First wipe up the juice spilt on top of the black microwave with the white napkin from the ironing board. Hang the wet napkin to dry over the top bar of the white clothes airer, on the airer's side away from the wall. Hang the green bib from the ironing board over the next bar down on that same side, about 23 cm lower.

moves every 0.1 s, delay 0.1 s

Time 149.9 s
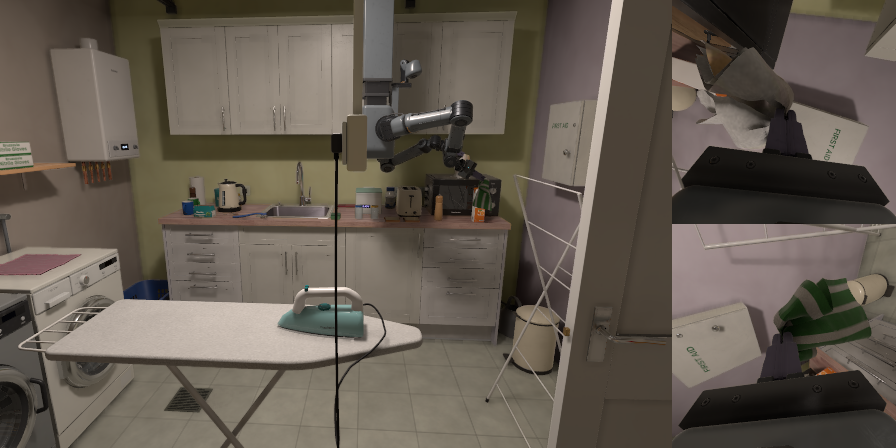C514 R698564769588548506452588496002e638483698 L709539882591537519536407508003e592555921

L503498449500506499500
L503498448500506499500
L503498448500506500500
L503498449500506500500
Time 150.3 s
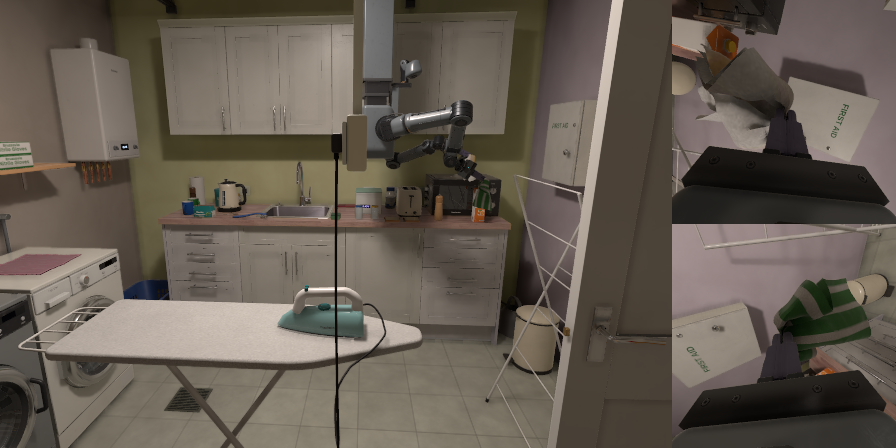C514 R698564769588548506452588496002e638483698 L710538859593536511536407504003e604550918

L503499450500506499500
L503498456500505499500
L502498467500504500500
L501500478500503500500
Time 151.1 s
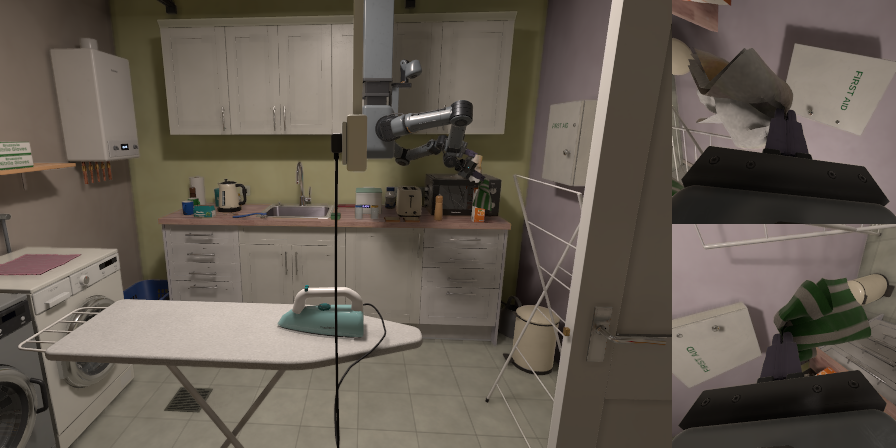C514 R698564769588548506452588496002e638483698 L710537837594535503535406501003e616544911

hold
hold
hold
hold
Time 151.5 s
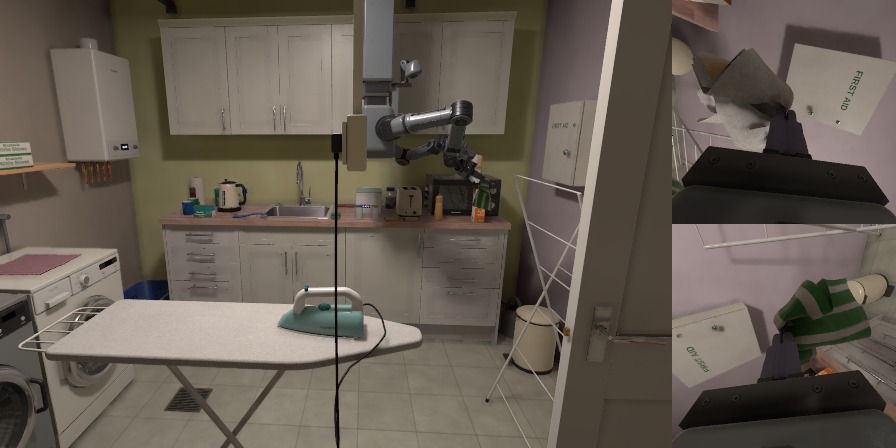C514 R698564769588548506452588496002e638483698 L710537837594535503535406501003e616544911

hold
hold
hold
hold
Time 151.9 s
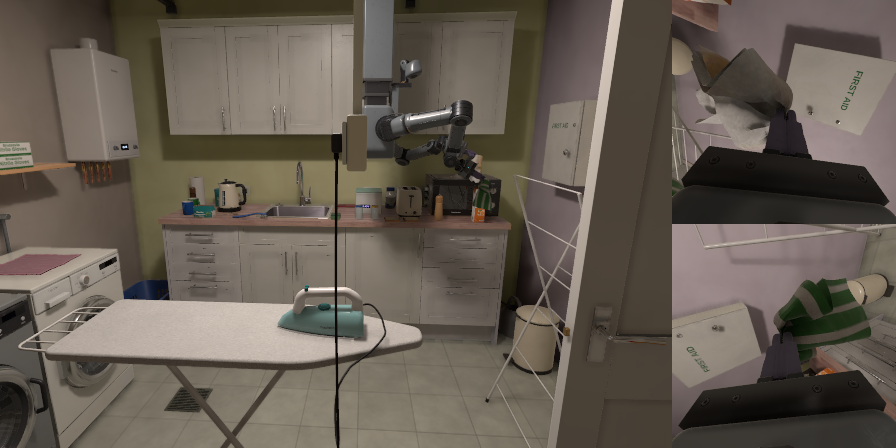C514 R698564769588548506452588496002e638483698 L710537837594535503535406501003e616544911

hold
hold
hold
hold
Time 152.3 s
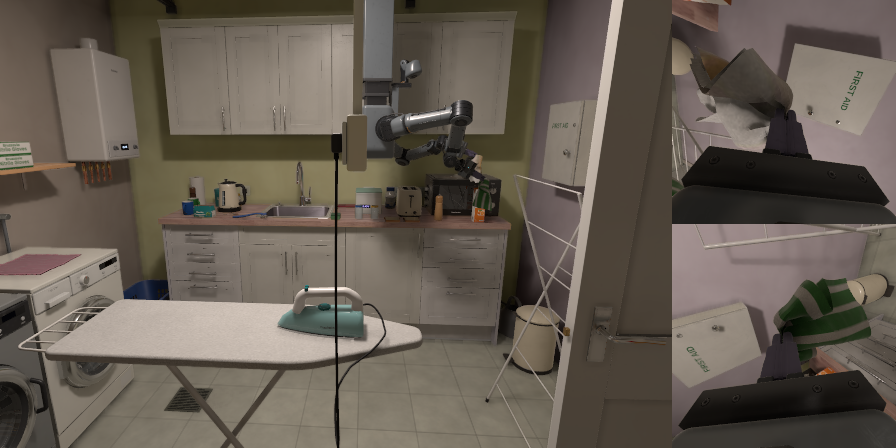C514 R698564769588548506452588496002e638483698 L710537837594535503535406501003e616544911

hold
L500500500
hold
hold
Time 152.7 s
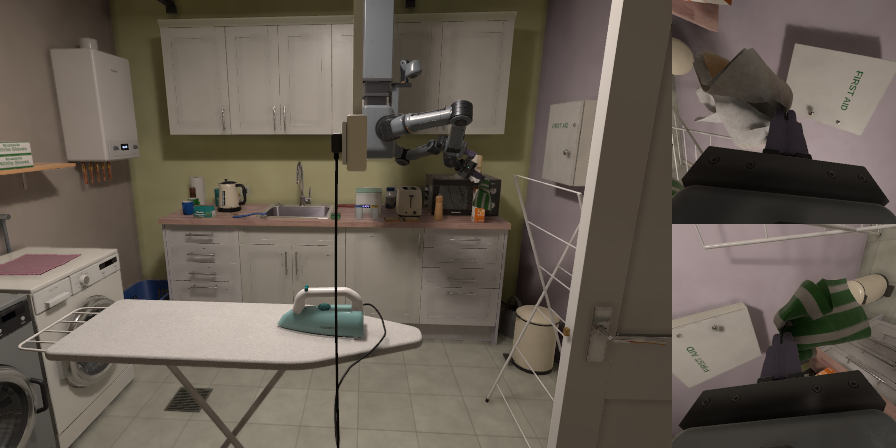C514 R698564769588548506452588496002e638483698 L710538837594535503535406501003e616544911

hold
hold
hold
hold
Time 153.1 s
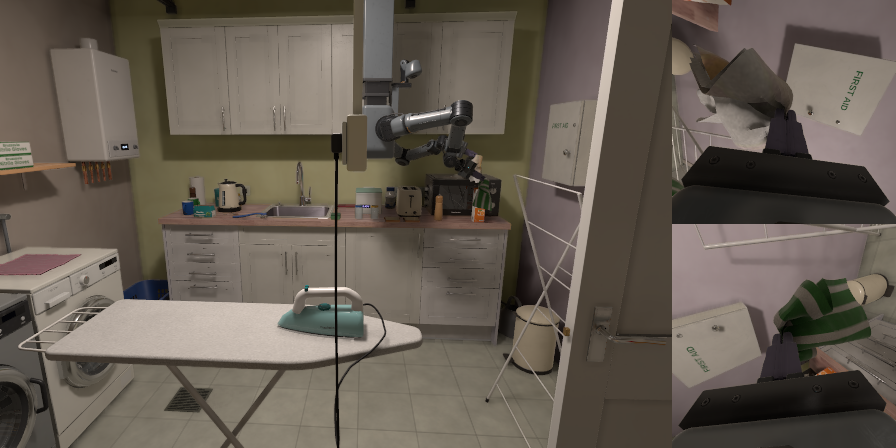C514 R698564769588548506452588496002e638483698 L710538837594535503535406501003e616544911

hold
hold
hold
hold
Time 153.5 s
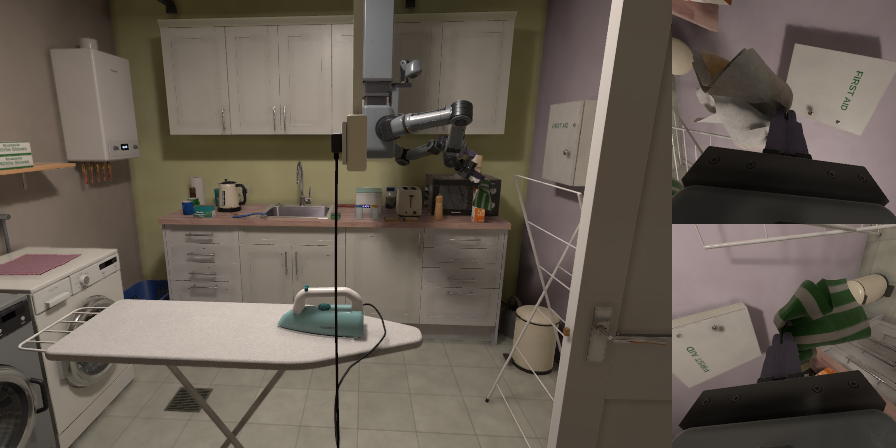C514 R698564769588548506452588496002e638483698 L710538837594535503535406501003e616544911

hold
hold
hold
hold
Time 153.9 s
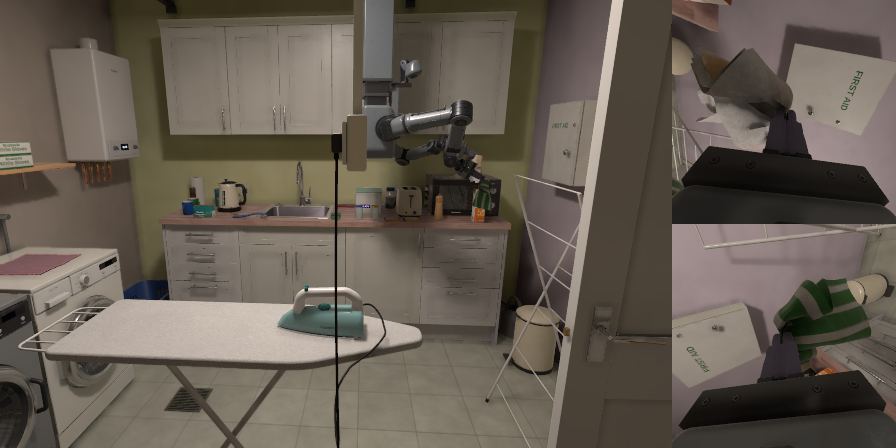C514 R698564769588548506452588496002e638483698 L710538837594535503535406501003e616544911

hold
hold
hold
hold
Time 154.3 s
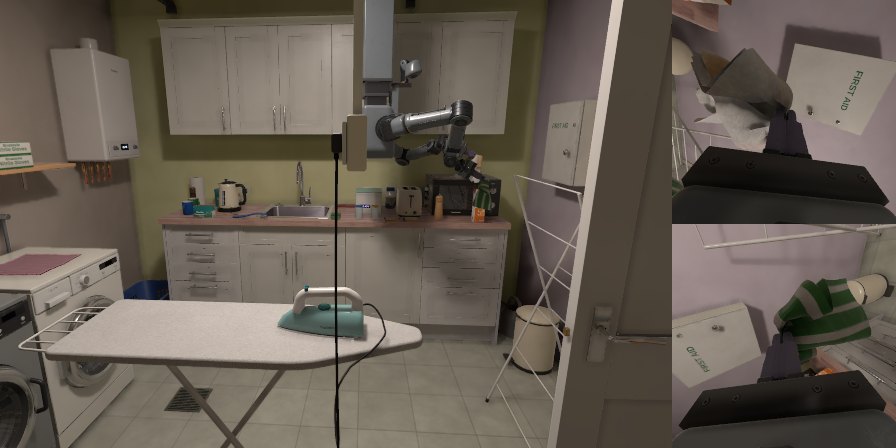C514 R698564769588548506452588496002e638483698 L710538837594535503535406501003e616544911

hold
hold
hold
L499502508500499500500
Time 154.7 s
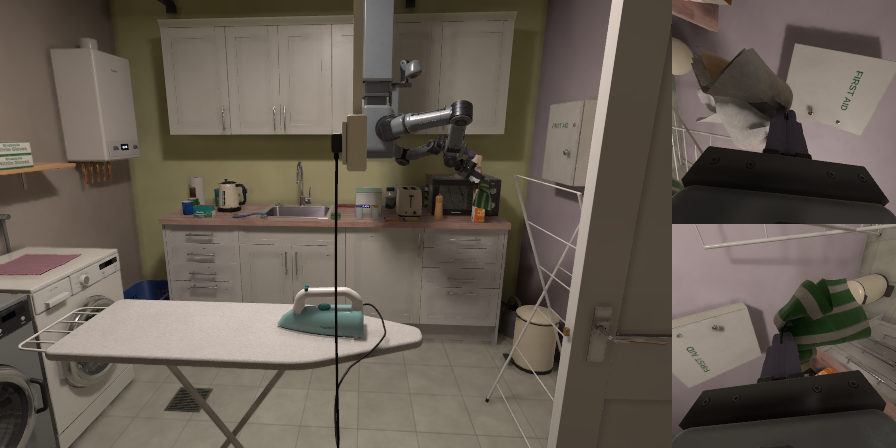C514 R698564769588548506452588496002e638483698 L710538837594535503535406501003e616544911

L498505518500497500500
L496508532500494501500
L494511543499492502500
L492513550499491503500
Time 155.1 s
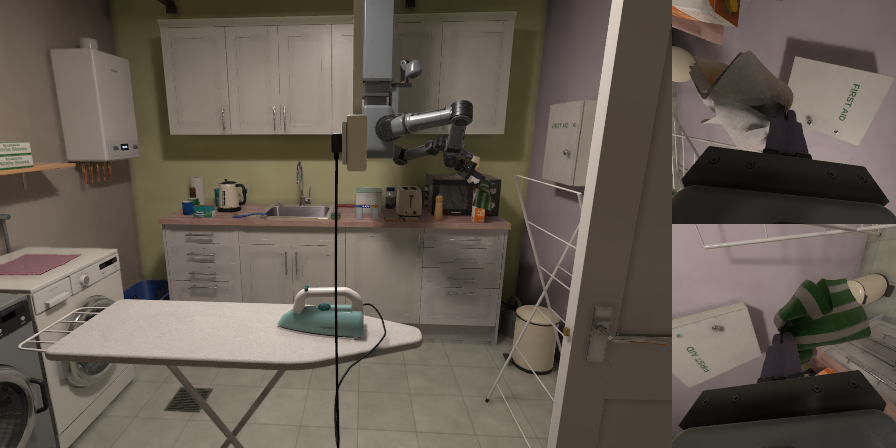C514 R698564769588548506452588496002e638483698 L709541850592537510537407505003e609545917

L492514553499491503500
L493514554499491503500
L492513553500491503500
L492513553500490502500
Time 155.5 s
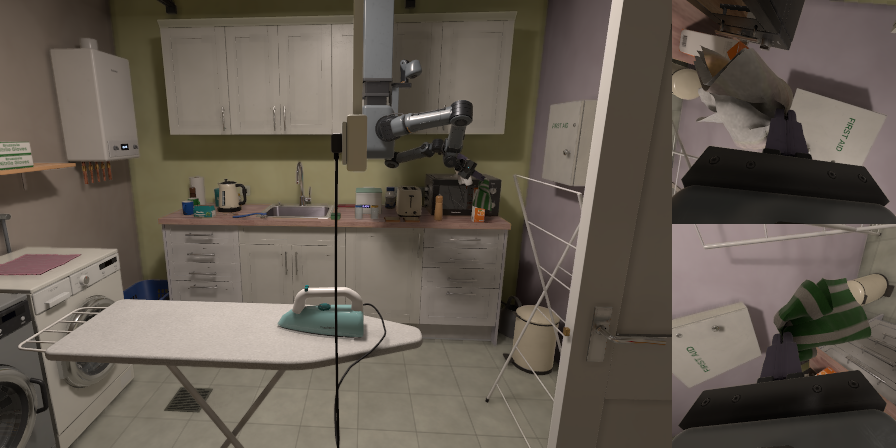C514 R698564769588548506452588496002e638483698 L706547874588542522540409511003e596550923

L492513553499490502500
L492513554499491503500
L492514553499491503500
L492514553499490503500e478508501
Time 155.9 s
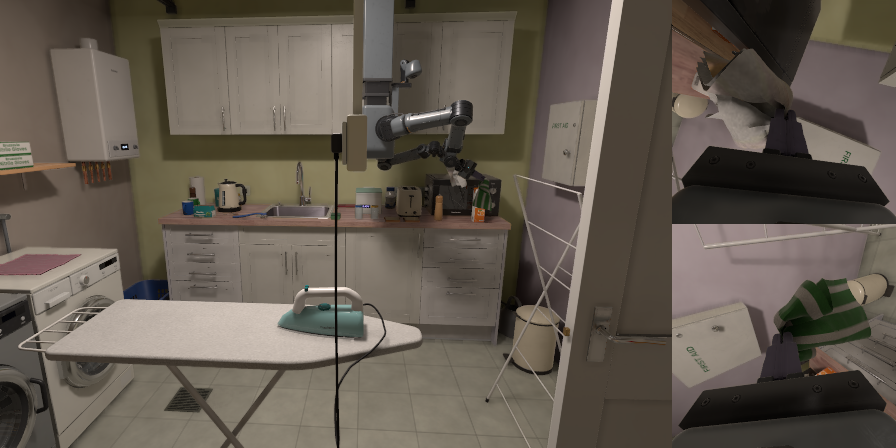C514 R698564769588548506452588496002e638483698 L703554898583546533542411518003e584554926

L492513553499490503500e481507499
L493514551499491503500e485507498
L495515551499491503500e490505498
L500516548498491504500e499506494
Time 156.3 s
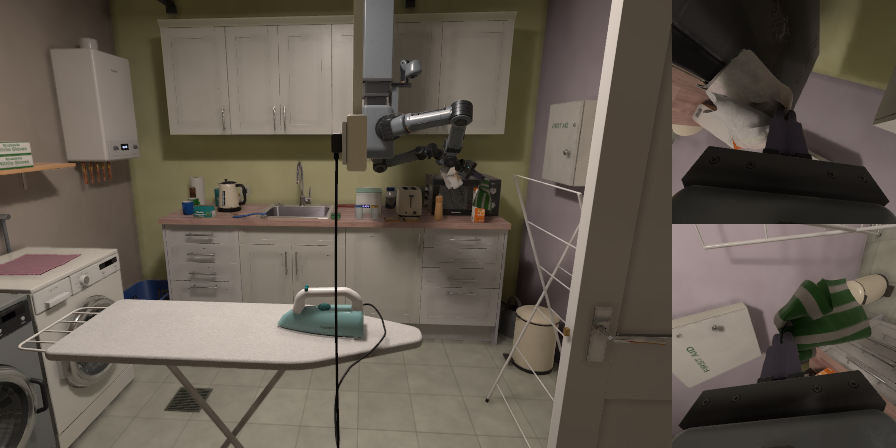C514 R698564769588548506452588496002e638483698 L700560921575550544543413526003e577558925

L505516543497491504500e508505492
L509517541497491505500e514504491
L511517540496491505500e518502492
L511516538496492504500
